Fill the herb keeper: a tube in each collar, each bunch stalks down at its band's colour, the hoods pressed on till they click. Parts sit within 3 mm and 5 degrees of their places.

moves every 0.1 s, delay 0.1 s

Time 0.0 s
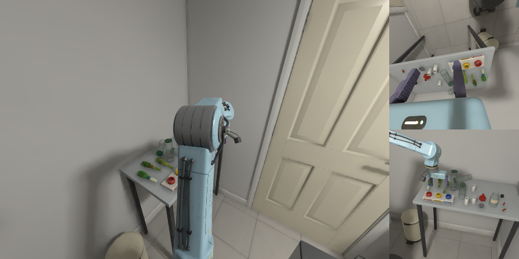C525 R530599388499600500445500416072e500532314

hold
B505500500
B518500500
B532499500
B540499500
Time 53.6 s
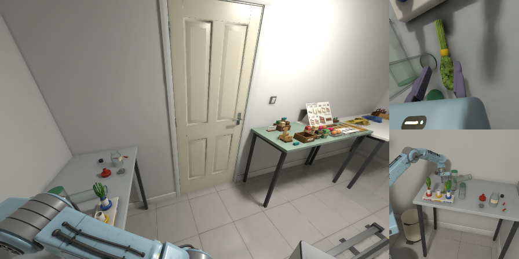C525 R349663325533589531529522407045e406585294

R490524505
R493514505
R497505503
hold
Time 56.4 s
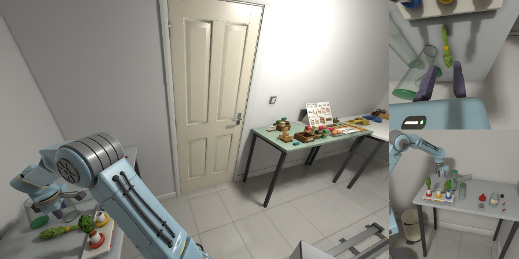C525 R368634328491600500545504411034e441548307

R545491521492496512500
R546493519492496511500
R546495518493496509500
R543496516494496508500
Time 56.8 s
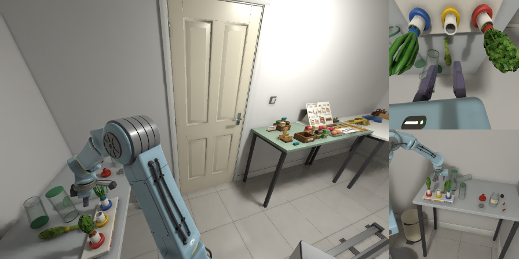C525 R391630337472595486551502414034e467538314

R539496514494497508500
R529497511496498506500
R520498508497498504500
R510499504
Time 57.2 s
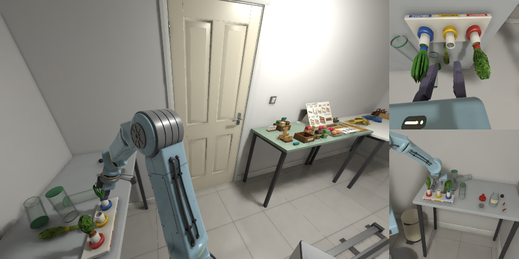C525 R404628342464591479554502416034e478535316

hold
hold
hold
hold
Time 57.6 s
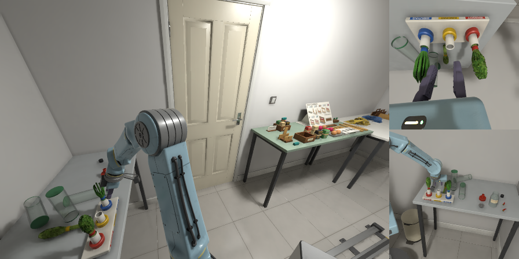C525 R405628342464591479554501416034e478535316

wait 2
R496502498502500497513
R492505496504501493500
R486507493507502488500
R482509491509502485500
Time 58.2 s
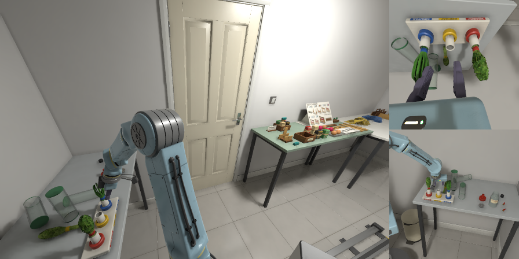C525 R402630341471594482553501415047e473536314

R480509489510503484500
R479509488511503483500
R477509485511504483500
R474509480510505484500
